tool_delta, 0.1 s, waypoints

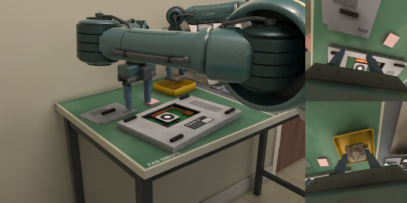R 77 362 1200, 0 100 0, 71 0 71, 54. L -49 372 956, 0 100 1, 71 -1 71, 64. Base. Camera 425, -1 36 93, 100 2 0

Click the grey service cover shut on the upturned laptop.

R499499500500500500495 L578465505500500500500 B500501499
